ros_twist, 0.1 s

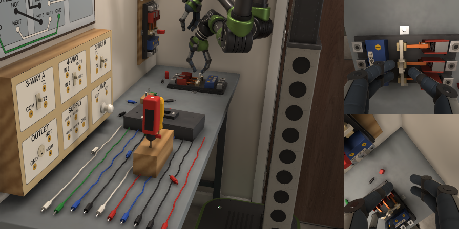R 409 -359 1093, 23 -13 -96, -54 -84 -2, 30, tips 0 -24 146, 12 23 147, -12 23 147. L 310 -192 940, -7 2 -100, 99 -11 -7, 24, tips 0 21 146, 12 -20 147, -12 -20 147. Base. Camera -35 1703 1492, 22 -90 -38, -97 -25 4

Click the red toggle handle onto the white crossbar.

right_twist: {linear: {x: 0.050, y: 0.005, z: -0.108}, angular: {x: -0.76, y: -0.20, z: 1.34}}
right_gripper: {position: 0.030}
right_thumb: {thumb_x: 0.000, thumb_y: 0.000, thumb_z: 0.000}
right_index: {index_x: 0.000, index_y: 0.000, index_z: 0.000}
right_middle: {middle_x: 0.000, middle_y: 0.000, middle_z: 0.000}
left_twist: {linear: {x: 0.031, y: 0.145, z: -0.007}, angular: {x: -0.30, y: -0.32, z: 1.45}}
left_gripper: {position: 0.025}
left_thumb: {thumb_x: 0.000, thumb_y: 0.000, thumb_z: 0.000}
left_index: {index_x: 0.000, index_y: 0.000, index_z: 0.000}
left_middle: {middle_x: 0.000, middle_y: 0.000, middle_z: 0.000}
cmd_vel: {linear: {x: 0.000, y: 0.000}, angular: {z: 0.00}}
